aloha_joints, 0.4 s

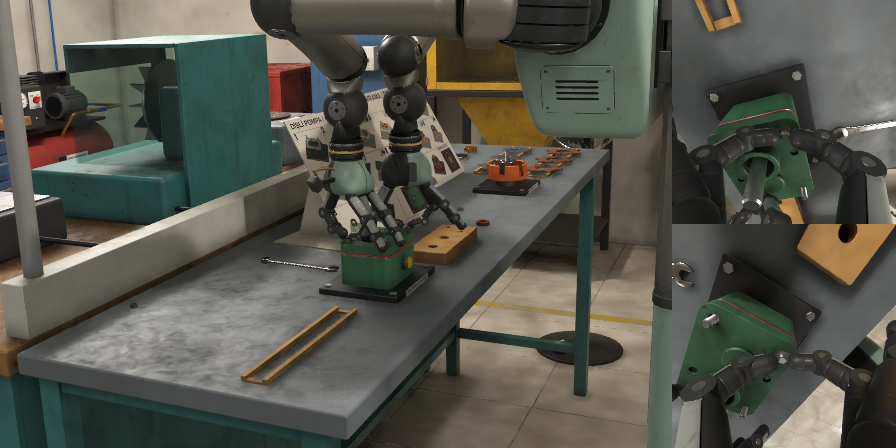R joints 96 25 -115 122 -68 -7 -30, 395 -99 93, 1 -1 -100, -83 -56 0, 8, tips 0 -14 129, 23 97 134, 0 11 129, -23 97 133. L joints 94 9 -111 99 -69 0 -20, 466 0 93, 1 0 -100, 94 -33 1, 8, tips 0 14 129, 23 -101 130, 0 -11 130, -23 -101 130. Torso joints 825. Base. Camera -183 1358 511, 43 -87 -25, -90 -44 -4
[1.648, 0.157, -1.944, 1.720, -1.202, 0.007, -0.354, 0.06, 0.000, 0.014, 0.129, 0.023, -0.101, 0.130, 0.000, -0.011, 0.130, -0.023, -0.101, 0.130, 1.682, 0.435, -2.008, 2.123, -1.193, -0.124, -0.524, 0.06, 0.000, -0.014, 0.129, 0.023, 0.097, 0.134, 0.000, 0.011, 0.129, -0.023, 0.097, 0.133, 0.825, 0.000, 0.000, 0.000]

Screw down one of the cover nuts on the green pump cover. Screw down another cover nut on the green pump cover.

[1.728, 0.120, -2.061, 1.731, -1.083, 0.070, -1.108, 0.00, 0.000, 0.004, 0.123, 0.023, -0.092, 0.138, 0.000, 0.004, 0.121, -0.023, -0.092, 0.138, 1.619, 0.453, -1.947, 2.105, -1.248, -0.144, 0.245, 0.00, 0.000, -0.008, 0.126, 0.023, 0.090, 0.139, 0.000, 0.004, 0.126, -0.023, 0.090, 0.138, 0.829, 0.000, 0.000, 0.000]
